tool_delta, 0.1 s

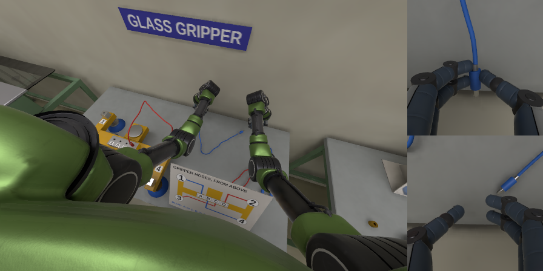R 328 724 476, 0 100 0, -98 -1 20, 28, tips 0 -23 145, 12 22 146, -12 22 146. L -19 747 608, 2 100 -1, -92 2 38, 7, tips 0 13 144, 12 -11 146, -12 -12 146. Base. Camera 1620, 0 87 49, 100 0 0

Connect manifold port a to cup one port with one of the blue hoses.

R508557497501500500501t500500500i500501500m500500500 L505506498498500500493t500473484i500524487m500524488 B500500500
